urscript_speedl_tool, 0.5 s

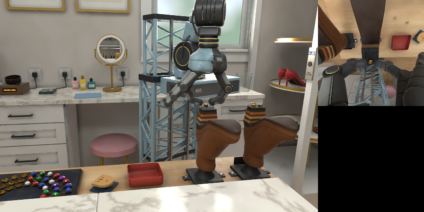R 150 187 792, 0 100 0, -100 0 -9, 17, tips 0 -22 158, 30 125 157, 0 18 160, -30 122 159. Camera 436, 0 24 97, 100 -1 0

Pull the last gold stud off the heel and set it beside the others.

speedl(in_tool([0.000, 0.000, 0.008, 0.00, 0.00, 0.00]), a=5)
rq_move(255)
set_thumb([0.000, 0.011, -0.005])
set_index([0.000, -0.003, 0.002])
set_middle([0.000, -0.020, -0.007])
set_ring([0.000, -0.002, 0.002])
